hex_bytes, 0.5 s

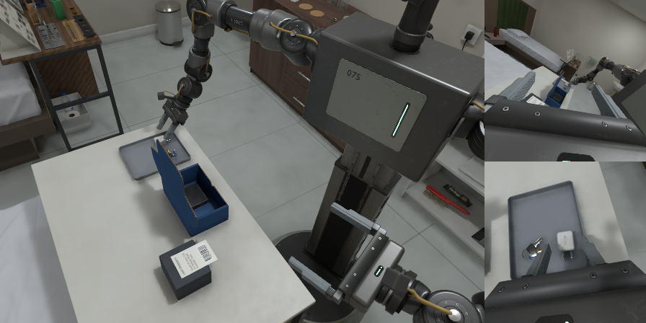R -271 956 1061, -52 79 -33, -54 0 84, 58. L 150 508 316, -74 7 67, 64 -26 73, 110. Base. Camera 1014, 3 72 69, 100 -5 0

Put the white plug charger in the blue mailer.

7D47FB9258338017BC79F800800800800800800000800800800
